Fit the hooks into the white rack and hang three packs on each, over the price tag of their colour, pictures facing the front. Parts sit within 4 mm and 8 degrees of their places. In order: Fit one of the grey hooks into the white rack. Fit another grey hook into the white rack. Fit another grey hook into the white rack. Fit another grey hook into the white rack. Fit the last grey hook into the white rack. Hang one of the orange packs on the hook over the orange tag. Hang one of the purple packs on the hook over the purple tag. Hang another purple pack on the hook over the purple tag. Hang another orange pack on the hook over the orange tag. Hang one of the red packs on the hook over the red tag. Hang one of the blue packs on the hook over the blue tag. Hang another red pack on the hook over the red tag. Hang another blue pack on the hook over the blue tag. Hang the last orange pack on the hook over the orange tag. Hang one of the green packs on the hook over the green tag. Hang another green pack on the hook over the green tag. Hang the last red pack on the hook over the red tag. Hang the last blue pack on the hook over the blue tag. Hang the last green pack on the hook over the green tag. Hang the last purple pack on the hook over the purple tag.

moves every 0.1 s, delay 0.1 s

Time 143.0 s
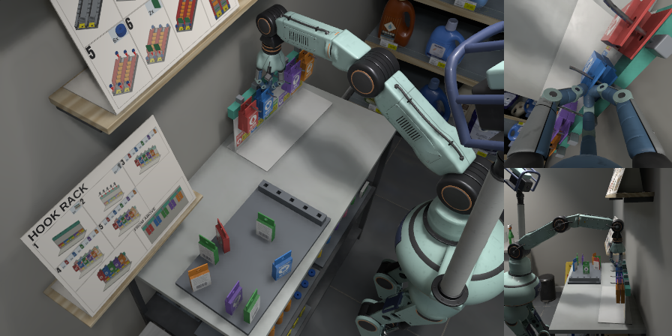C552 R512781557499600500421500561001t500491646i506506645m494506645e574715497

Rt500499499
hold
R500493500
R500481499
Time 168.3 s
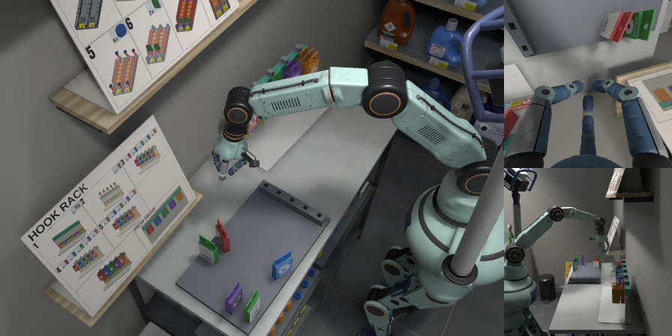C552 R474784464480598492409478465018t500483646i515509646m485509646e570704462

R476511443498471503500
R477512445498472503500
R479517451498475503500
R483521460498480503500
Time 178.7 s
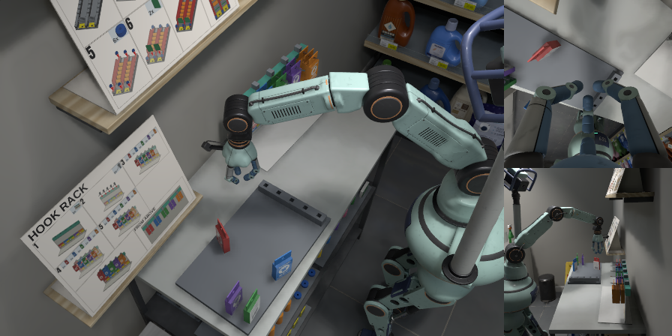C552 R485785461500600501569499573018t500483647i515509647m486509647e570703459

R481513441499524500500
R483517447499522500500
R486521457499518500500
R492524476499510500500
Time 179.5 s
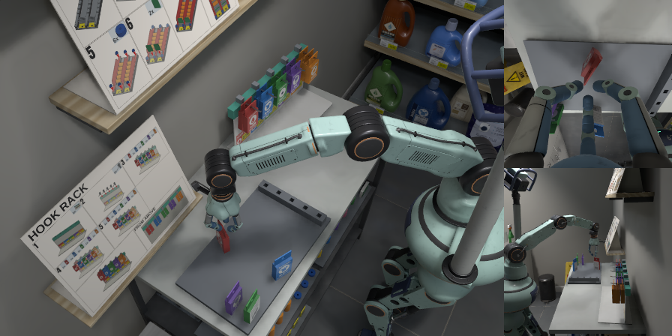C552 R477799436500600500590500544018t500483647i515509647m485509647e561718447

hold
R500508501
R500515502501499500500
R500516501
R500513500t500506500i495497500m504497500
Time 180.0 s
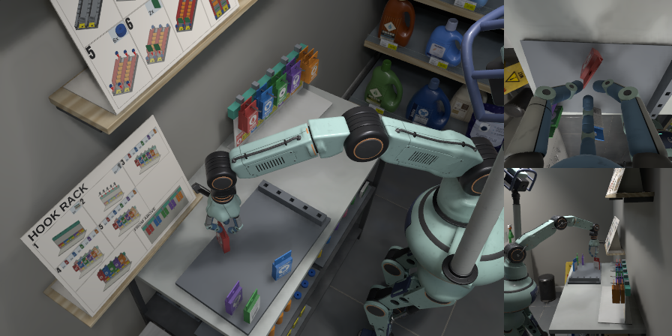C552 R477803436500600500589500545018t500483647i515509647m485509647e561719447

R500508500
Rt500506500i495497500m505497500
Rt500506500i494497500m505497500
Rt500506500i494497500m505497500
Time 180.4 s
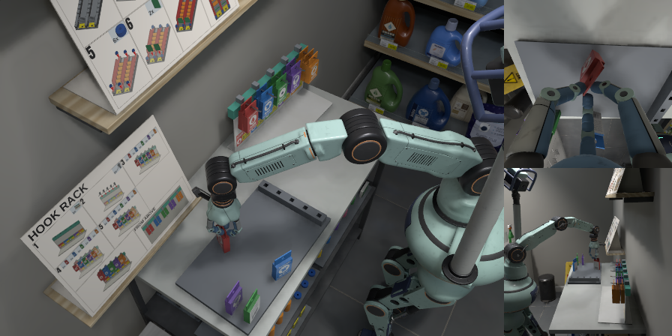C552 R477806436500600500589500545008t500489647i510506647m489506647e560720447

Rt500500499i494496499m501499499
Rt500508495i491493493m509494494
Rt500521486i477485480m524485481
Rt500532478i467480466m534480467
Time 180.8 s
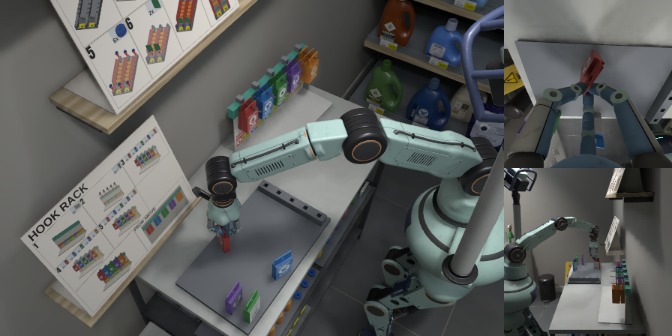C552 R477806436500600500589500545001t500490647i505504647m493505646e560720447

Rt500533475i465479462m535479463
R500498500t500532476
R500489500
R500477501500499500500
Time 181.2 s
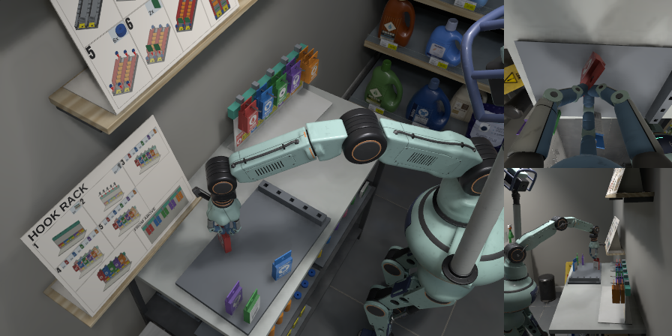C552 R477805436500600500589500545000t500492646i504505645m494505645e561719447

R502464505500496500500
R505456513500492500500
R512465529500482500500
R518480545500473500500
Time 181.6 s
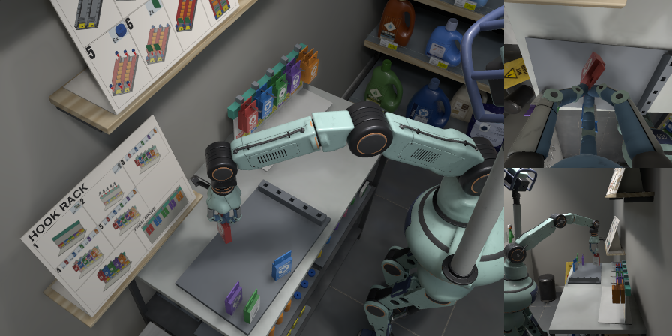C552 R478790440499600500584500553000t500492646i504505645m494505645e565710450

R520488552500469500500
R521490553500467500500
R521492552501467500500
R521492553501467500500
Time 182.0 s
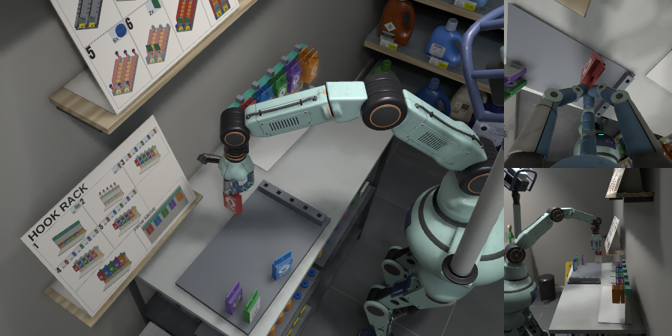C552 R488784463499600500551501586000t500492646i504505645m494505645e574699461

R521492553500467500500
R521492553500466500500
R520492552500467501500
R520492552500467501500
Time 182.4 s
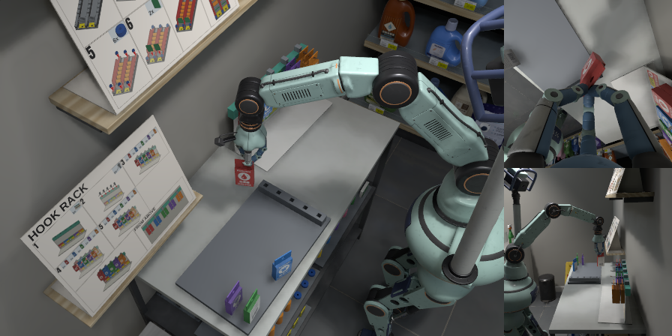C552 R497781486498600499503501600000t500492646i504505645m494505645e581693471

R521492553500467500500
R521492552500467500500
R520492553500466500500
R519492553500467500500
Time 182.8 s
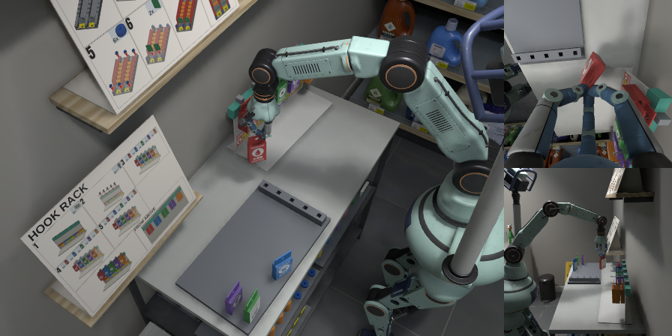C552 R506777509498600498455501589000t500492646i504505645m494505645e586691480

R515495549500470500500
R509498544500475501500
R499503531501485500500
R491507519501494500500
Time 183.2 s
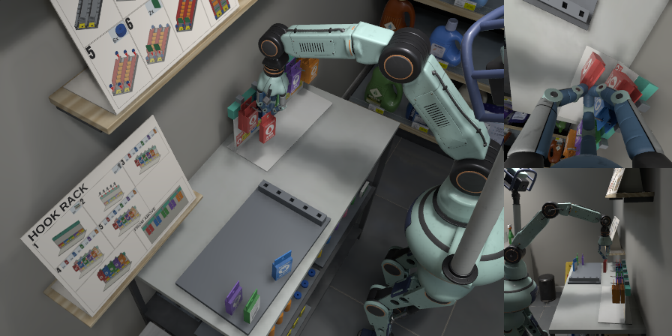C552 R512776529498600496423501564000t500492646i504505645m494505645e586695489

R492506508
hold
R500499500
hold
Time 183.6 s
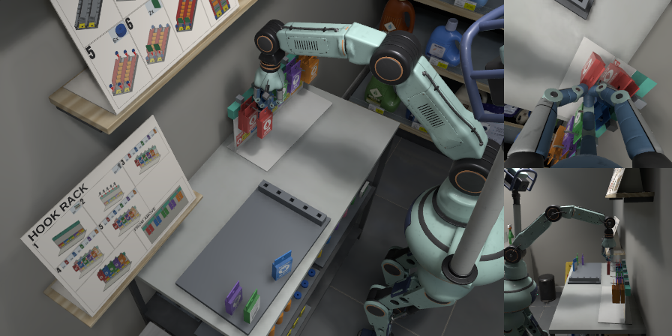C552 R509778532498600497422501562000t500492646i504505645m494505645e584698491

R499500500
R497504501501498500500
R495507503501497500500
R493505504
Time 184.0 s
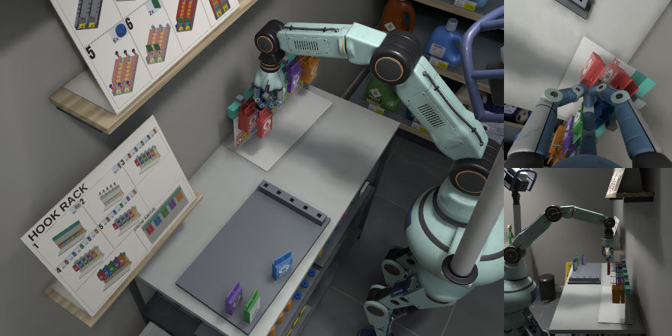C552 R509779533499600498421500561000t500492646i504505645m494505645e583699491

R492502506
R492501507
R492502508
R491503508
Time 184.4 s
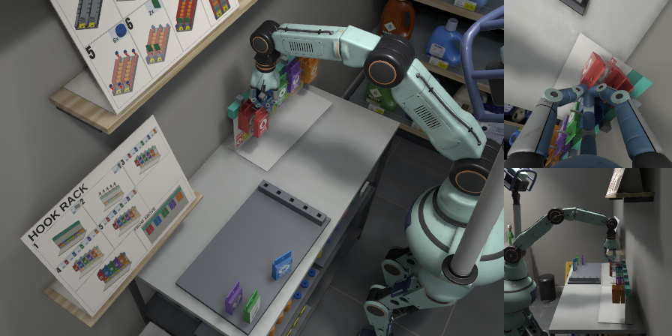C552 R505780535499600498420500560000t500492646i504505645m494505645e580704493

R493503508
R496501505
hold
R500500500
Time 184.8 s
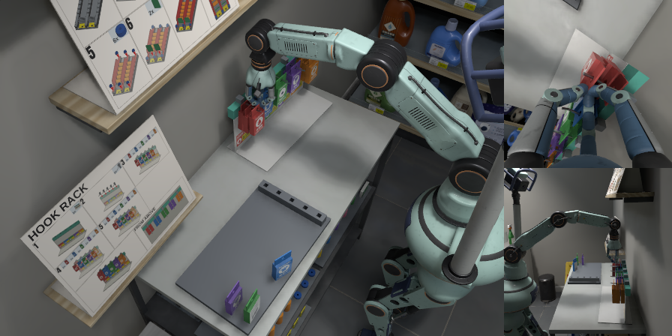C552 R503781538499600498420500560000t500492646i504505645m494505645e578707495

hold
Rt500524484i472482474m528483475
Rt500509495i489493493m511493493
Rt500499500i501500500m499500500
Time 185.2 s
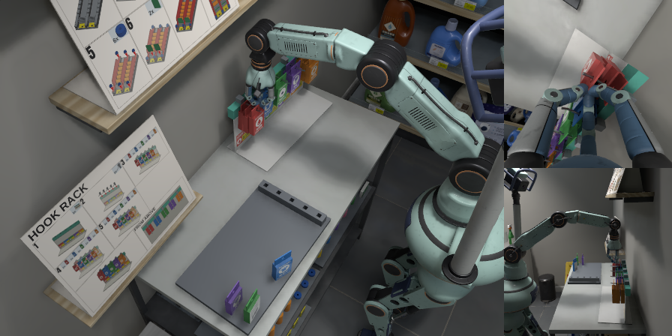C552 R503781538498600498420500560000t500492646i504505646m494505645e578707495

Rt500497500i502501500m497501500
Rt500497500i503502500m498501500
Rt500498499i502501499
hold
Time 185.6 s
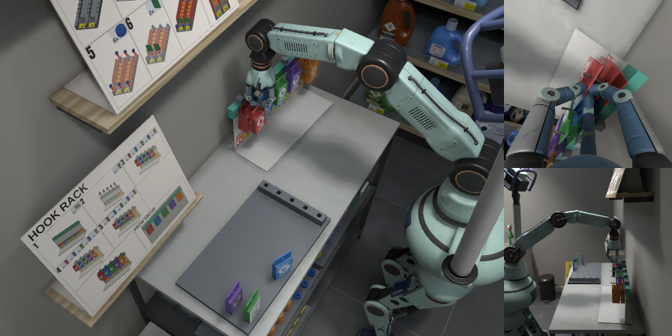C552 R503781538498600498420500560006t500488646i507507646m492506646e578707495

hold
R500498500i503501500m498501500
R500489500t500499501i504500501m497501501
R500479497t500496501i506502501m494502501
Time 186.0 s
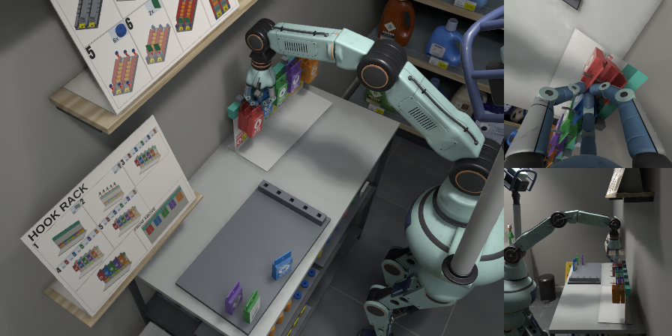C552 R503779538499600498420500560009t500487646i510507646m490507646e578707495

R502479482500501500500t500496501
R505486465500503500500
R508497452501504500500t500498500i502500500m498501500
R509505445501505500500
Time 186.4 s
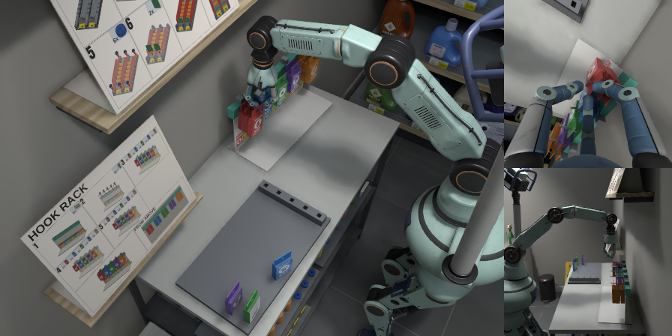C552 R505773525498600499422499563017t500483647i514509646m486508647e582697487

R510509442500505499500
R510509443499505499500
R509509442499505500500
R509509442500505500500
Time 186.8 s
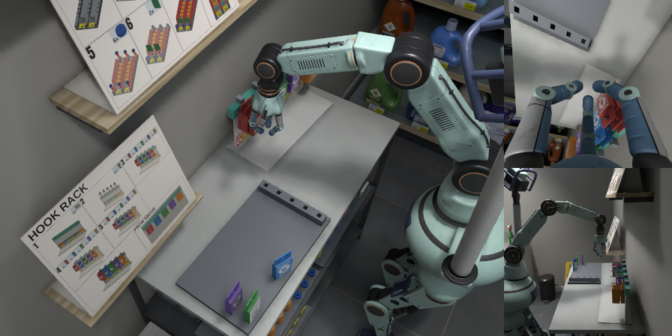C552 R508777500498600499428499569019t500482647i515508646m485509646e588687475

R510510441500505499500
R510510441500504499500
R509509442500504499500
R509509443499505500500
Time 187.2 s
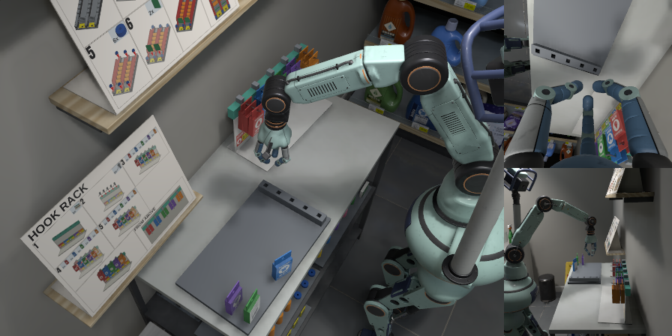C552 R512781474499600500432499574019t500482647i515508646m485509646e592683465

R510509442499505500500
R509509442499505499500
R509509442500505499500
R509510443500505500500
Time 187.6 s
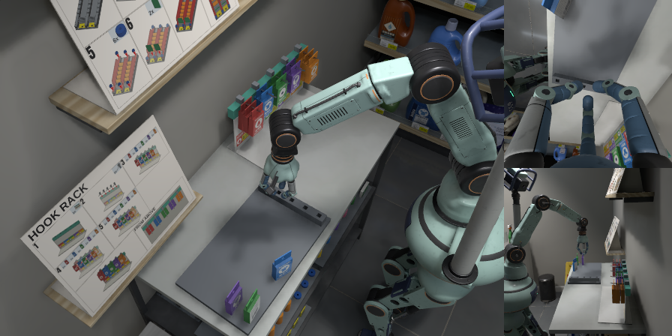C552 R516785448500600501439499579019t500482647i515508646m485509646e593681455

R509510443499505500500
R509511444499505499500
R508516451499504499500
R506520462499503500500
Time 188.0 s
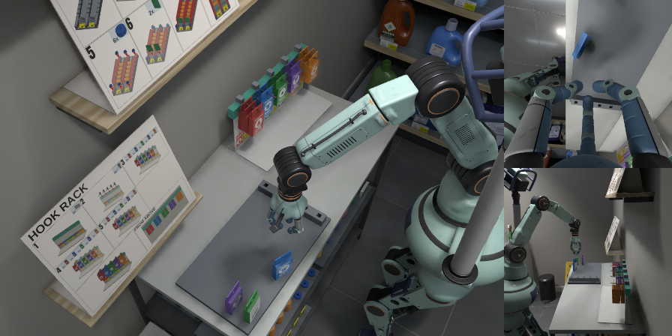C552 R520791424500600501444500583019t500482647i515508646m485509646e591683446

R504522479
R502521493
R500513500
R499504501500500500500
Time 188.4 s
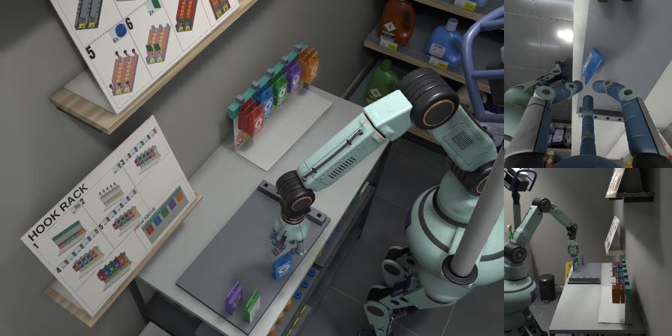C552 R521799419500600500446500584019t500482647i515508646m485509646e588686443

hold
R500500500
R500501500
R499507501500499500500
R498514501
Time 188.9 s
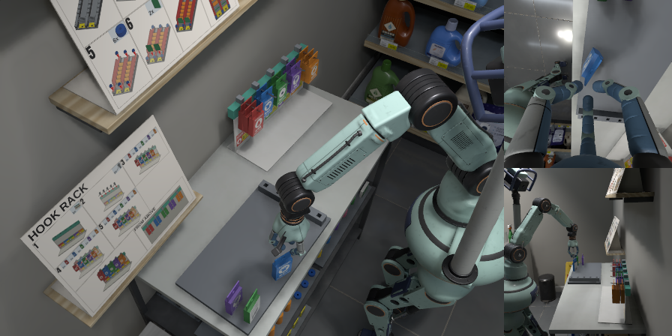C552 R521799419500600500445500584019t500482647i515508646m485509646e587686442

R499516500
R499514500t500505500i496498500m504498500
R500508500
Rt500505500m504498500
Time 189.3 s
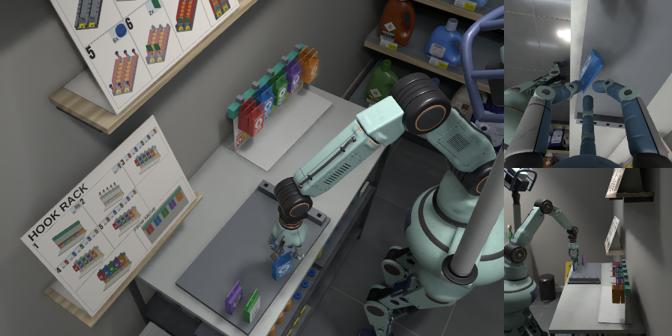C552 R520806419500600500445500583015t500485647i513508646m486508647e584689442

Rt500505500i496498500m504497500
R500500500t500505500i496498500m504497500
Rt500505500i496498500m504497500
Rt500506497i494496496m507496496
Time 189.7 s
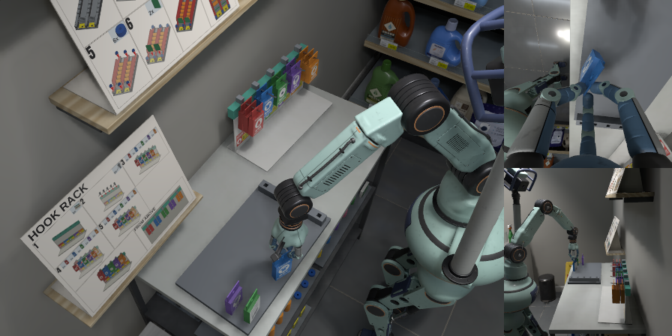C552 R520806419500600500445500583006t500490647i509506647m490506647e584689442

Rt500518488i479487484m522487483
Rt500529478i468480469m533480468
Rt500531475i467479466m533478465
R500498500t500530477i467479466
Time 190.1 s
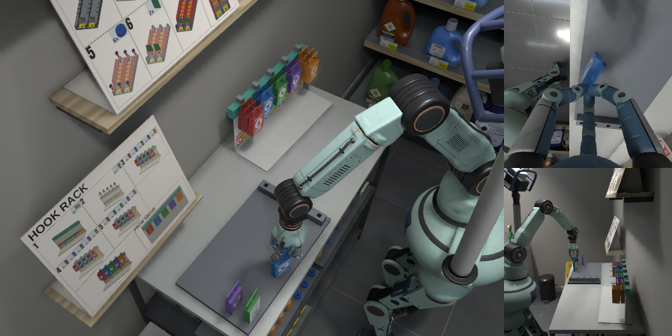C552 R520806419500600500445500583000t500492645i505505644m495505644e584689442

R500488500
R500475501m532479466
R501462509500499500500
R501456520499498500500
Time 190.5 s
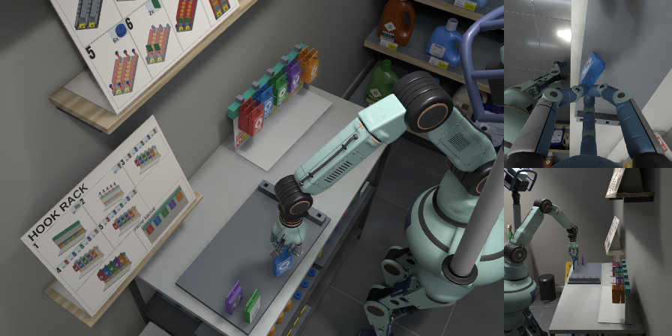C552 R520798420500600500445500583000t500493645i505505644m495505644e589685444

R502467538499497500500
R502482555500496500500
R502491562500496500500
R502493562500496500500
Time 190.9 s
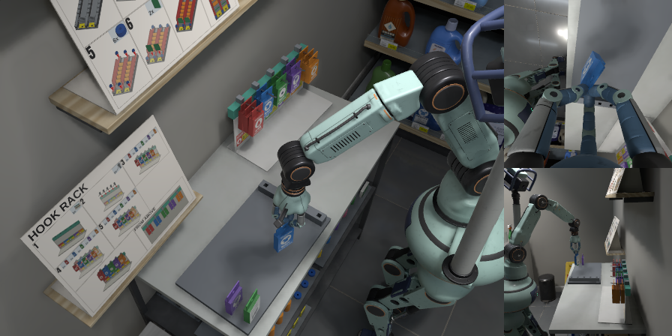C552 R521786438499600499441500580000t500493645i505505644m495505644e596679454

R503493563500495500500
R503494563501495500500
R503493564501496500500
R502493563500496500500
